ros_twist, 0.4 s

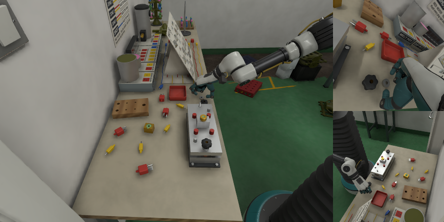R 325 -614 10, 2 -2 -100, 73 -68 3, 26, tips 16 19 107, 16 75 108, 6 44 74, -10 40 66, -21 40 59. Base. Camera 696 -2 550, -22 -71 -67, -94 33 -4

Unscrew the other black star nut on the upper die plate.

twist: {linear: {x: 0.027, y: 0.063, z: 0.212}, angular: {x: 0.02, y: 0.00, z: -0.54}}
gripper: {position: 0.028}
thumb: {thumb_x: 0.000, thumb_y: 0.000, thumb_z: 0.000}
index: {index_x: 0.000, index_y: 0.000, index_z: 0.000}
middle: {middle_x: 0.000, middle_y: 0.000, middle_z: 0.000}
ring: {ring_x: 0.000, ring_y: 0.000, ring_z: 0.000}
little: {little_x: 0.000, little_y: 0.000, little_z: 0.000}
cmd_vel: {linear: {x: 0.000, y: 0.000}, angular: {z: 0.000}}
